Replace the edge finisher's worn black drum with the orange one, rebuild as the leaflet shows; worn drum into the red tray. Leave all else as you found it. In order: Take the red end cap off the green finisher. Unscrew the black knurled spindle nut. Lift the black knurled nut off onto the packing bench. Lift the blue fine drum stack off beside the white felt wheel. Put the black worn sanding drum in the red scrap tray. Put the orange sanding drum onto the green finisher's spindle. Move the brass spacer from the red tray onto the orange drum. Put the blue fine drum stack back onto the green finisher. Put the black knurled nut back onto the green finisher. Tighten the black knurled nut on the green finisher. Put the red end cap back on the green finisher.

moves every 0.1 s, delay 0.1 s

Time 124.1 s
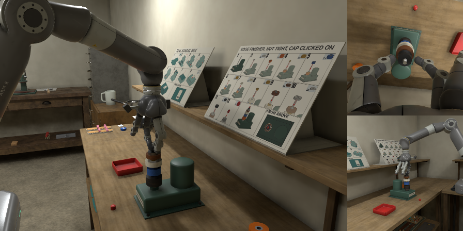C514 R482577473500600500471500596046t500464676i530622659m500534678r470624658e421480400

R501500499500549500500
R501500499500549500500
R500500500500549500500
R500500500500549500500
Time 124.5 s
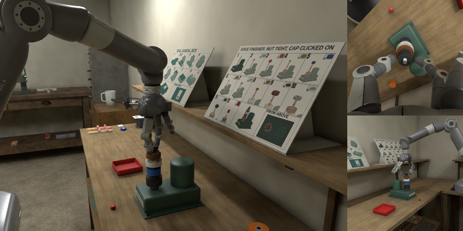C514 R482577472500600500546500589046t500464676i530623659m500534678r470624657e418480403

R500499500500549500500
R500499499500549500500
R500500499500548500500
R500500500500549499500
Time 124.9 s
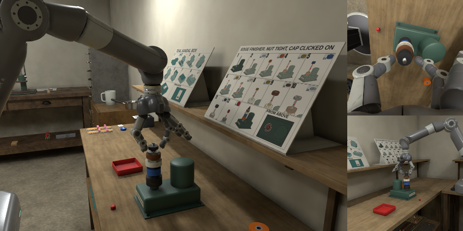C514 R482576472500600500594500533046t500464676i530623659m500534678r470624657e416480404

R500500500500549499500
R499500500501548500500
R500500499501549500500
R500500499500549500500
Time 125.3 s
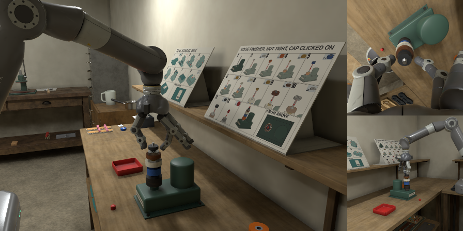C514 R482577472500600500591500459046t500464676i530623659m500534678r470624657e414480406

R499500500500548500500
R500500500500549500500
R500500500500549500500
R500500500500549500500
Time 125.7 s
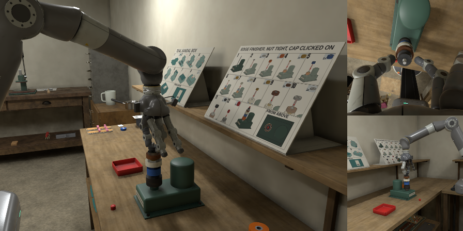C514 R482577472500600500537500407046t500464676i530623659m500534678r470624657e412480408

R500500500500549500500
R499500500500549500500t500501500i500502498
R500500500500549500500t500510500m500492501
R500500500500548500500t500513500m500489501
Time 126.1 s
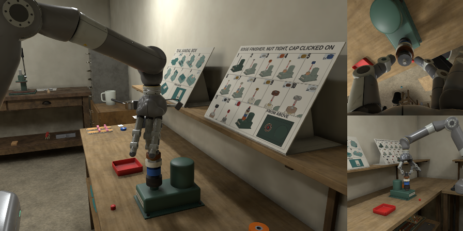C514 R482577472500600500463500407045t500465676i530622659m500533678r470624657e410480410

R500500500500535500500m500488500
R500500499500515500500t500502499i500502498m500498499r500499501
Rt500505497i500499500m500492496r500495505
R500500499500500500500t500510496i500496504m500486494r500493506
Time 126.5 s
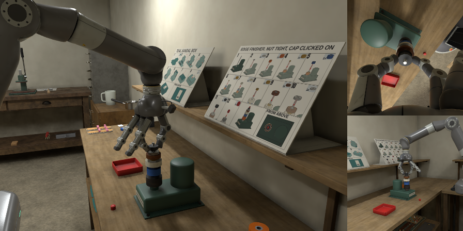C514 R482577472500600501428500431032t500471677i530621660m500526679r470624657e409480411

Rt500511496i500493505m500485495r500492506
Rt500513496i500493505m500484495r500492506
Rt500509498i500492506m500489497r500492506
R500499499500495500500t500506499i500492505m500494499r500492505
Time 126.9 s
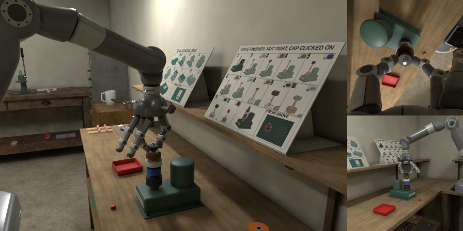C514 R482577472500600501428500430030t500472676i530613667m500525678r470614665e409480411

R500499499500477500500m500493498r500492505
R500499499500459500500t500507498i500497502r500492505
R500499499500451500500t500508497i500495503m500491497r500492505
R500499499500451500500t500510497m500489496r500493504
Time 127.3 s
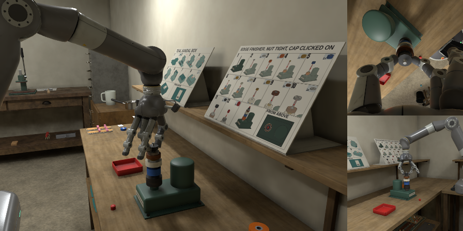C514 R482577472500600500464500407031t500472676i530606671m500526678r470604672e410480410

R500499499500451500500t500511497i500497501m500487496
R500499499500450499500t500512496i500498501m500486495r500497501
R500499499500451499500t500513496i500497501m500484495r500497501
R501499499500451500500i500496502r500497501
